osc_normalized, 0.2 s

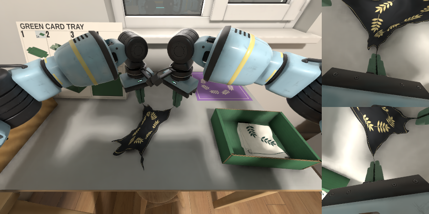R 579 -61 828, 1 0 -100, 73 68 0, 2. L 613 82 814, 0 0 -100, -47 88 0, 2. Base. Head 0 46. Camera 241 0 1153, 70 0 -72, 0 -100 0

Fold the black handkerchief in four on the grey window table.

[-0.035, 0.023, 0.080, 0.001, -0.002, -0.170, 1.00, -0.019, 0.013, 0.068, -0.013, -0.002, 0.081, 1.00, 0.000, 0.000, 0.000, 0.000, 0.000]
